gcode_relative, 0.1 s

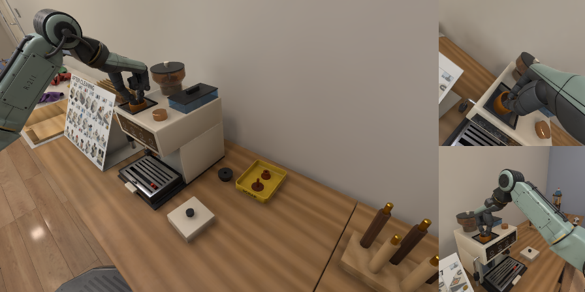R 506 -76 1025, 7 0 -100, 99 -13 7, 0, tips 19 45 148, 22 68 150, 8 54 76, -13 52 68. Camera 82 -630 1309, 68 42 -60, 49 -87 -6

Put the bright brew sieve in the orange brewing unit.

M100 (thumb) 0.0 -2.3 0.1
M100 (index) 0.0 2.0 0.0
